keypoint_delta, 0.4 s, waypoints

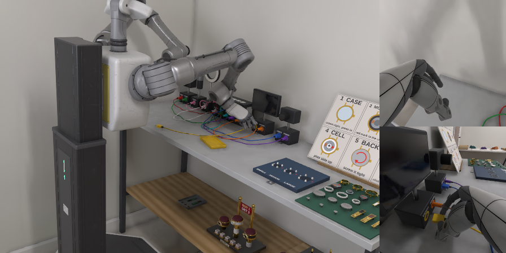R 328 625 1889, 43 84 33, 61 0 -79, 5, tips 17 36 122, 22 66 124, 7 48 68, -11 47 61. L -145 462 2070, 12 82 57, 98 -1 -20, 17, tips 16 -28 123, 17 -74 124, 7 -47 80, -11 -43 71. Base. Camera 655, 2 32 95, 100 -6 0

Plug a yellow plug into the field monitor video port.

R501497510505503486497503492t502517494i500483491m500500500r500500500 L499500500498500500507500499t501500500i500500500m500500500r500500499 B500500500
